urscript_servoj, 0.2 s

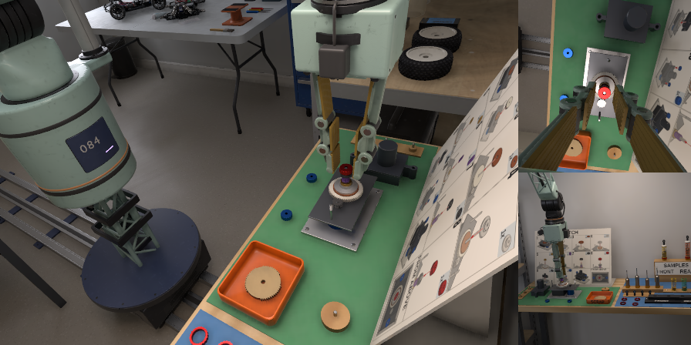R joints -3 44 95 0 41 92, 854 37 121, 0 0 -100, 100 2 0, 31. Torso joints 167. Camera 998 -371 475, -48 60 -65, 84 51 -15
servoj([-0.0470, 0.7596, 1.6624, -0.0061, 0.7158, 1.6038])
rq_move(210)
set_torso([0.167])

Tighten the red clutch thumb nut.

servoj([-0.0466, 0.7587, 1.6640, -0.0047, 0.7138, 1.5983])
rq_move(209)
